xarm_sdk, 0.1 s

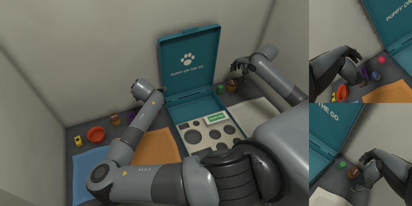R 556 -324 178, 0 1 -100, 99 -14 -1, 80, tips 17 -2 124, 28 94 125, 6 95 125, -17 95 121. L 611 209 213, 0 0 -100, -99 12 0, 65, tips 17 -6 124, 27 -88 124, 6 -87 125, -13 -40 67. Base. Camera 6 382 930, 61 -23 -76, -44 -89 -9
right.set_servo_cartesian([556.3, -324.1, 178.1, -179.7, -0.3, 81.9])
right.set_gripper_position(707)
right.move_thumb(17.1, -1.8, 123.6)
right.move_index(27.9, 94.3, 125.0)
right.move_middle(5.6, 94.7, 124.7)
right.move_ring(-16.9, 94.9, 121.2)
left.set_servo_cartesian([610.7, 208.5, 213.0, -179.9, 0.0, -96.7])
left.set_gripper_position(577)
left.move_thumb(17.0, -5.9, 123.5)
left.move_index(27.3, -87.7, 124.2)
left.move_middle(5.6, -87.3, 124.6)
left.move_ring(-13.1, -40.4, 66.8)
base.move(0.0, 0.0, 0.0)

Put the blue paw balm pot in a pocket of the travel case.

right.set_gripper_position(708)
right.move_thumb(17.2, -1.8, 123.6)
right.move_index(28.2, 94.5, 125.0)
right.move_middle(5.6, 94.9, 124.7)
right.move_ring(-17.2, 95.0, 121.2)
left.set_servo_cartesian([620.5, 214.4, 181.3, -179.9, 0.0, -97.4])
left.move_thumb(17.2, -6.4, 123.5)
left.move_index(27.1, -87.3, 124.6)
left.move_middle(5.6, -87.0, 124.4)
left.move_ring(-13.1, -40.0, 66.6)
